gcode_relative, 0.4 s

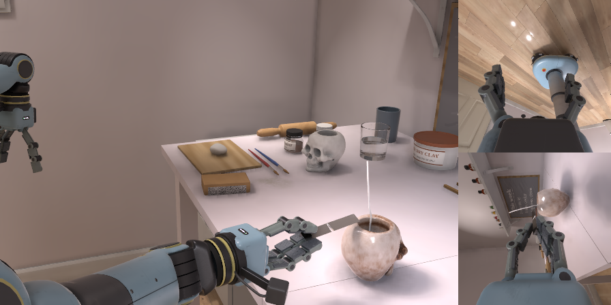R 382 -485 864, 85 -52 -5, -4 2 -100, 8. L 475 241 814, -13 0 -99, 0 -100 0, 104. Camera -248 -659 1222, 85 41 -33, 44 -90 0

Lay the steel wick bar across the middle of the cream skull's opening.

T1 G91 G1 X36.7 Y-38.9 Z3.4 A0.0 B0.1 C-1.8 S0.2
